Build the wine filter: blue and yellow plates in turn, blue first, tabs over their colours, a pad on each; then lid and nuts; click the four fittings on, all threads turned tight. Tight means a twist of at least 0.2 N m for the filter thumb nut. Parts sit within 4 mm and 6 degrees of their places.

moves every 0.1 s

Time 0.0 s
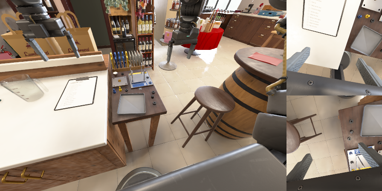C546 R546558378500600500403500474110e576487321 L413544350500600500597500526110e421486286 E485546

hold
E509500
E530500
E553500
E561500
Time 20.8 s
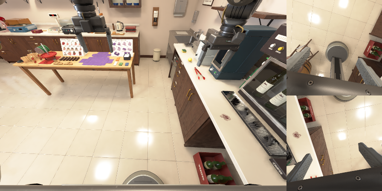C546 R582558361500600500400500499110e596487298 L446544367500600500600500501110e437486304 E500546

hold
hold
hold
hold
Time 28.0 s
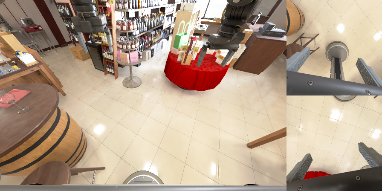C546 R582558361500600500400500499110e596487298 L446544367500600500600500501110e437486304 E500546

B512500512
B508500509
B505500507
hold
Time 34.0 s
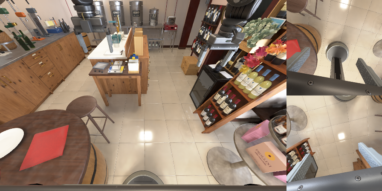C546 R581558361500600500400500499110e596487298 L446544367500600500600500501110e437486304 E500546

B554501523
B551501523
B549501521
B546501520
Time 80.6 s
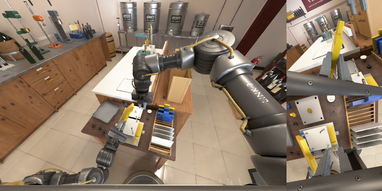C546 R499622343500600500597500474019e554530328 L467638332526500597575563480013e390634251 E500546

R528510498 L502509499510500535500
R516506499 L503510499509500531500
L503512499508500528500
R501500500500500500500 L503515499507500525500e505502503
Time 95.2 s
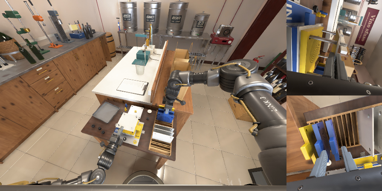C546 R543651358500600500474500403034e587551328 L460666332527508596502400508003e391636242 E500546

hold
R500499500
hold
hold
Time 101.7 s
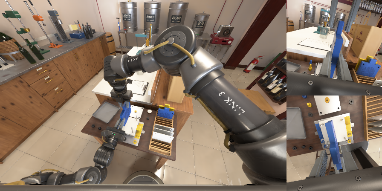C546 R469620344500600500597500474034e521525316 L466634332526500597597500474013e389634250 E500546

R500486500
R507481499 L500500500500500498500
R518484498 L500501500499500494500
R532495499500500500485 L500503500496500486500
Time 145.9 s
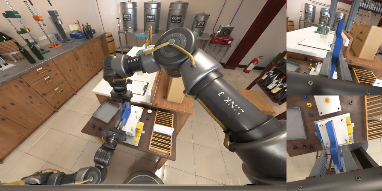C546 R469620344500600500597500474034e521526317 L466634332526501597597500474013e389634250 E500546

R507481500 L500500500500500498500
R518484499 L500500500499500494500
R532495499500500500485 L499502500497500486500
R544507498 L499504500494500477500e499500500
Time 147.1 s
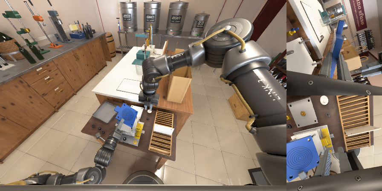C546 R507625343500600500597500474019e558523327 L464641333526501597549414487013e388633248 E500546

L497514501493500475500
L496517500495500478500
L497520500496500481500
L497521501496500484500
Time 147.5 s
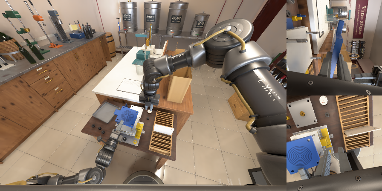C546 R507625343500600500597500474019e558523327 L463648333526500597520402495013e389634246 E500546

L497521501496500487500
L497521500497500489500
L498518500497500491500
L499512500498500493500
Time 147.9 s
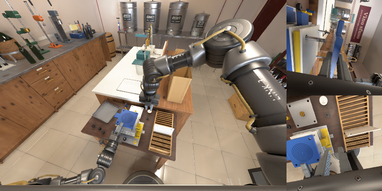C546 R507625343500600500597500474019e558523327 L461656333526501596504400500013e390635244 E500546

L499506500499500495500
L500503500
hold
hold
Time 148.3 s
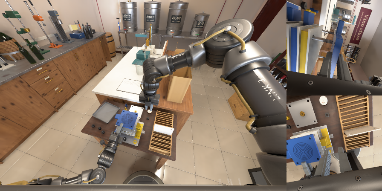C546 R507625343500600500597500474019e558523327 L461658334526501596500400501013e390635244 E500546

hold
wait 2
R503501499500505500500
R506503497500511500500
R512507495500522500500e512505502
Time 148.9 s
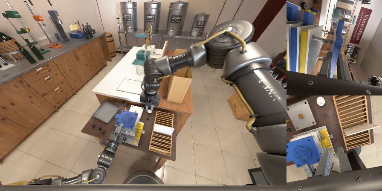C546 R509626342500600500594500465019e559524327 L461658334526501596500400501013e391635244 E500546

R517510493500531500500
R521512492500538500500 L501500499501500500500
R522513491500541500500 L501502499
R522513491500542500500 L501504499e501500503
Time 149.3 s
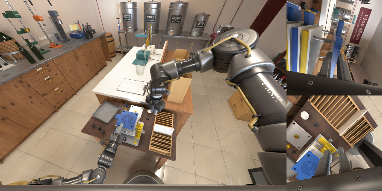C546 R517631339500600500564500423019e567529328 L461658333526500596500400500013e391635244 E500546

R522513491500542500500 L500504500
R521512491500542500500e522514501 L500505500500500501500
R521513491500541500500e522513500 L500506500499500502500
R521513491500541500500e521512499 L501507500499500503500
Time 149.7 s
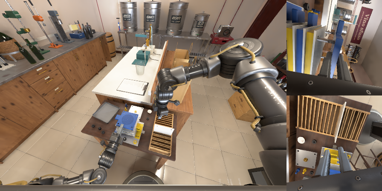C546 R525636336500600500513500401019e576535329 L461661333526502596502400501013e391635245 E500546

R521516491500539500500 L501507500499500503500
R520521491500530500500 L501507500
R519529492500521500500 L500507500
R517536493500511500500 L500505500
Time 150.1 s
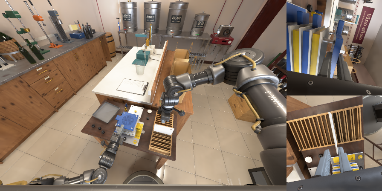C546 R533645333500600500476500403019e584542329 L461664334526503596505400502013e392636245 E500546

R514537494 L500503500
R511531496
R507520497
R503509499
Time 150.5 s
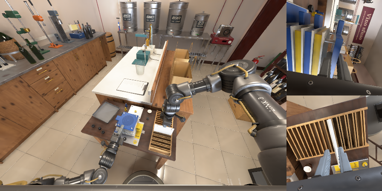C546 R536656331500600500474500403019e587552328 L461664334526503596505400502013e392636245 E500546

R501503499
hold
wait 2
R500502500 L500500500500500499500
R500505500 L500501499499500499500
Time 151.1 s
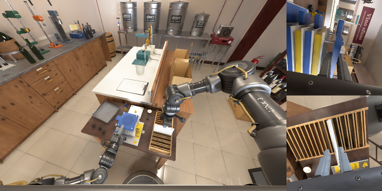C546 R537656331500600500474500403019e587553328 L461664334526504596504400503013e392636245 E500546

R500510499 L500503499497500499500
R500514500e495507501 L499503499496500499500
R500517500e494509501 L499502500496500499500
R499517500e497512500 L499501500
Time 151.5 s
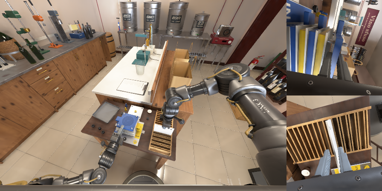C546 R537662331500600500474500403019e586555329 L461666333526509596503400508013e391636245 E500546

R500514499
R500509500 L500500500500500500500
L501500500
R500501500500500500481 L500499500500500500510
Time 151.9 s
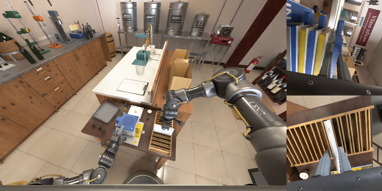C546 R536666331500600500474500403019e585560328 L461666334526509596503400509013e391635245 E500546

L500500500501500500505
hold
hold
R500498500 L500499499
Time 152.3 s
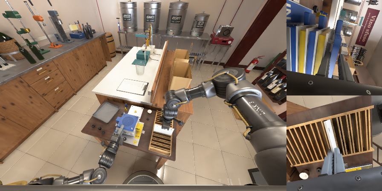C546 R537666331500600500474500403003e585560329 L461666334526509596503400508018e391636245 E500546

R500491500 L499499495
R499481500 L497498490
R495467501 L495497482500500501500
R487457503 L494495477501500504507
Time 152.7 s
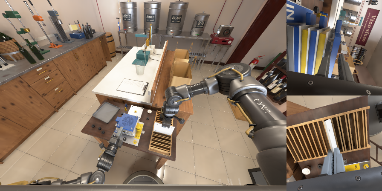C546 R535657331500600500474500403003e586555328 L460665329526509596504400508018e390635242 E500546

R472450507e480461504 L496488480505501513500
R459450510 L499481488508501524500
R452450513 L501476496511501532500e496499504
R449453514500499500500 L503475498511501535500e498499506
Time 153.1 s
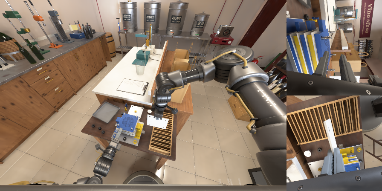C546 R520637336500600500474500403003e575540330 L460658325525507597536407497026e388634240 E500546

R452459513500493500500 L504474498512502536500e498499506
R454469510500485500500 L504474497512501536500e499499503
R456481508500475500500 L504474497512501536500e499499503
R456491507500466500500 L504474498512501535500e499499503
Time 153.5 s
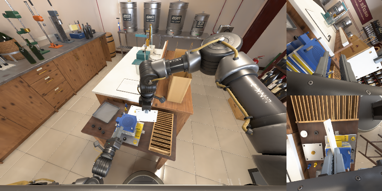C546 R502626340500600500498500400003e558531329 L461648324524504597575436484026e387634242 E500546

R458498507500461500500 L503474498512502535500e498499503
R460500506500460501500 L503475498512502535500e498499503
R463501506500460501500 L504475497511501534500e499499503
R465500505501459501500 L504477497510501531500
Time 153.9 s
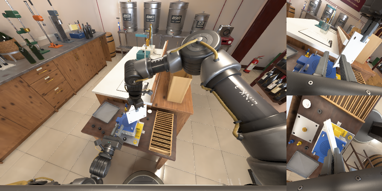C546 R486626342500600499550499414003e541529326 L463638323525501597595480476026e387633243 E500546

R468500504501459500500 L503483498508501524500
R469499504501459500500 L502489499506501516500
R470500504500461500500e469505489 L501494500503500508500
R472500504500463500500e474510491
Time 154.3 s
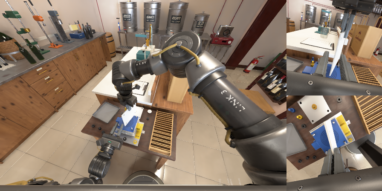C546 R474626343500600500588500452003e527529321 L463634322525500597597500475026e386633244 E500546

R479500502500471500500e480510493 L501500502
R487500502500481501500e486503494 L502500505
R494500501500491501500e493501497 L503500509
L504500513
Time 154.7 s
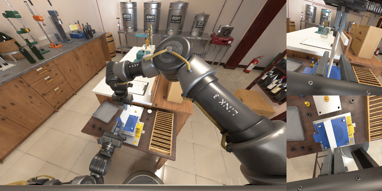C546 R469626344500600500597500474003e521531319 L464634325525500597597500475026e387633245 E500546

L505500516
R500500500500500500500 L505500517
L504500513
L502500507
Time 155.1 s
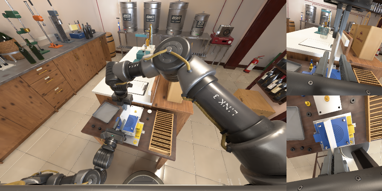C546 R469626344500600500597500475003e521532318 L465634330525500597597500475026e389634249 E500546

L501499503
hold
hold
hold
L500500500500500500474
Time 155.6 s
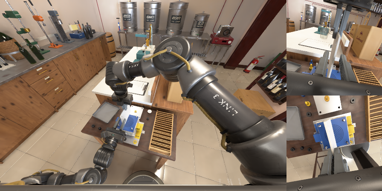C546 R469626344500600500597500474003e521532318 L466634331525500597597500475026e389634250 E500546

hold
hold
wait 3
R500500500500500500516
hold
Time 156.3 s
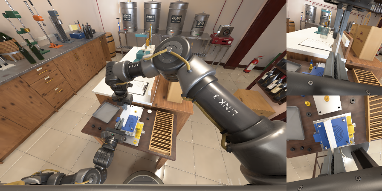C546 R469626344500600500597500475003e521532318 L465634331525500597597500475003e389634250 E500546

hold
hold
hold
hold
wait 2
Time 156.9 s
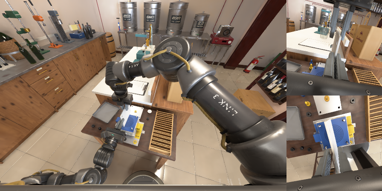C546 R469626344500600500597500475019e521532318 L466634331525500597597500475003e389634250 E500546

R501495500
R501486500
R507481500 L500501500500500498500
R519483499 L500502499498500493500
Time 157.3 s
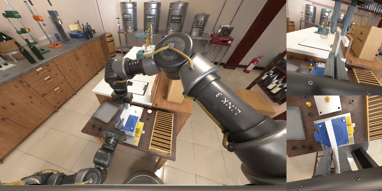C546 R469622344500600500597500475019e522529318 L466634331525500597597499475003e389634250 E500546

R533491498 L499503500496500486500
R545500499 L499505501493500477500e497499501
R552506499 L499507501492500469500e497498501
R554509499 L498508501490500465500e497499499
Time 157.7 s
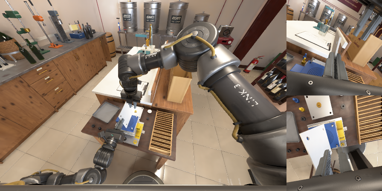C546 R485621344500600500597500475019e538525324 L465636331526500597592470476003e388633250 E500546

R551509498 L497509501490500463500e497499497
R547509497 L497509500490500463500
R539506497 L497509500490500463500
R528505498 L497510500490501465500
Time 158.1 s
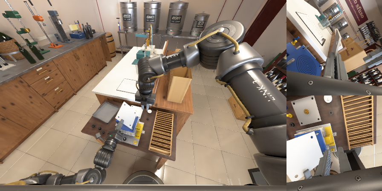C546 R503624343500600500597500474019e555524327 L464639331526500597566427483003e388633248 E500546

R516503499 L497512501491501467500
L497513501492500471500
R501500500 L496516501493500475500e501501499
L497518501494500479500e501501500
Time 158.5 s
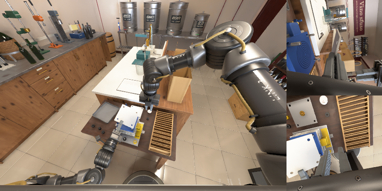C546 R507625343500600500597500475019e559524327 L463645332526500597532406492003e387633247 E500546

L497520501495500483500
L497521501496500485500
L497523501496500487500
L497522501497500488500
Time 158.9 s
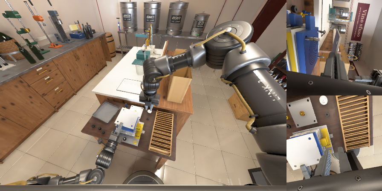C546 R507625343500600500597500475019e559524327 L461653332526500596510401497003e388634246 E500546

L498518500497500491500
L498513500498500494500
L499507500499500496500
hold
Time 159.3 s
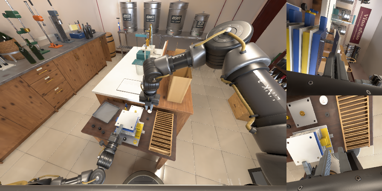C546 R507625343500600500597500475019e559524327 L461659333526500596501400500003e390635244 E500546

hold
L500500500
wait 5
L500501500
L500502500
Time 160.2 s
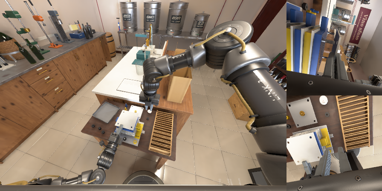C546 R507625343500600500597500475019e559524327 L460659333526500596500400500003e390635244 E500546

L500503500
L500504500
L500505500
L500505499
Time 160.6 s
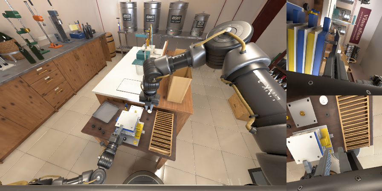C546 R507625343500600500597500475019e559524327 L460661333527500596500400500003e391635244 E500546

L500505499
L500504500
hold
hold
hold
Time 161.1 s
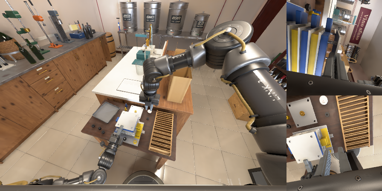C546 R507625343500600500597500475019e559524327 L460662333526500596500400500003e391636244 E500546

R501500492500500500511 L500500500499501500500
R501500484e502496499 L500501499498501500500
R501500479e502496499 L501502499496500501500
R501499480e501496499 L501502499494500502500
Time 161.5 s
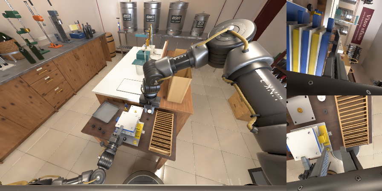C546 R508625337500600500597500475030e560523327 L461663332527504596501400504003e391635244 E500546

R501499486 L501502500495500502500
L500501501496500501500
hold
L500500501499500500510
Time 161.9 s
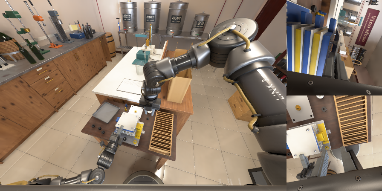C546 R508625335500600500597500474030e560523327 L461663333527509596502400509003e389635244 E500546

L501500500500500500508
R500500499
hold
L500500499
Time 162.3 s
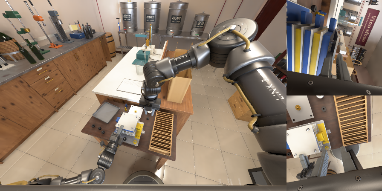C546 R508625335500600500597500474030e560523327 L461663333527509596502400509011e390635245 E500546

L499499496e497499501
L497499492
L495498485
L494498480
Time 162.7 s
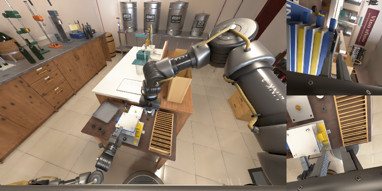C546 R508625334500600500597500475030e560523327 L460663329527509596502400509011e388634243 E500546

L495498481
L496498486501501501528
L495496493502506504500
L492493497503511509500
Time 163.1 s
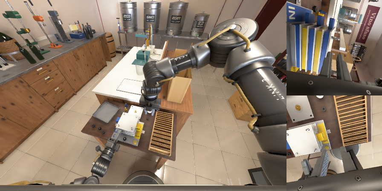C546 R508625335500600500597500475030e560523327 L457661324531508595506400507019e384632240 E500546

L487488502505518516500
L485485502507523521500
R499500500 L483484504509526525500
L485486505509526526500e455446529
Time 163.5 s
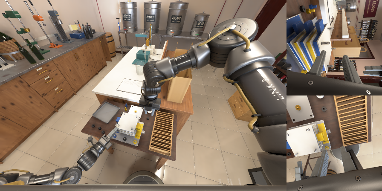C546 R508625335500600500597500475030e560523327 L452656325555512583534406491039e367617248 E500546

L486489507509526526500e463447529
L487492509509525527500
L487496511509525527500
L486498513510525528500
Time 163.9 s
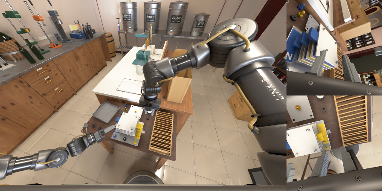C546 R508625335500600500597500475030e560523327 L447653328572527563558426465039e354598257 E500546

L484501515509524528500
L483503518509524528500
L482505521509524528500
L482506523508524528500
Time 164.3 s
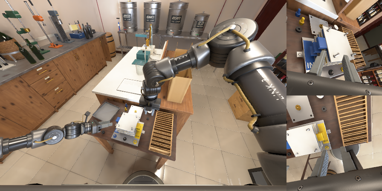C546 R508625335500600500597500475030e560523327 L440655336576549544564457437039e351586266 E500546

L481507524507524528500
L481507525505524528500
L480506525504524528500e515479542
L480504526503524528500e520477547
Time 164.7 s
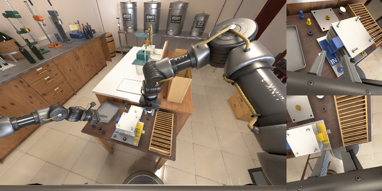C546 R508625335500600500597500475030e560523327 L432657345564573525551484416039e355578280 E500546

L480504525502524528500e525477548
L481504524501525529500e531479549
L481504522500525529500e536477549
L481504520499525529500
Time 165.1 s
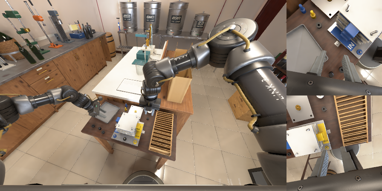C546 R508625335500600500597500475030e560523327 L424658355538592509523500403039e366569298 E500546

L480503519499524529500
L480502518499523528500
L483502514498520524500
L487501511499515519500
